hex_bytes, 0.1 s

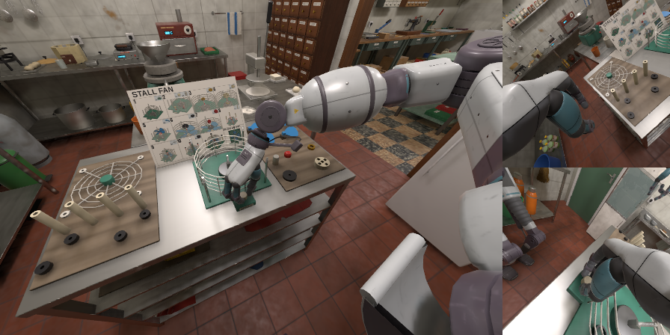R -21 442 323, 1 100 0, -77 0 -63, 16, tips 22 41 152, 30 77 154, 6 78 154. L -620 212 68, 0 100 1, 19 1 -98, 18, tips 21 -31 153, 23 -84 155, 9 -54 93. Base. Head -33 45. Camera 496, 0 70 71, 100 0 0

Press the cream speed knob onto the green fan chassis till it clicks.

80180180E800800800FE2800800800800800800800800800800800800800800800D97800800800800800800800800800800800800800800
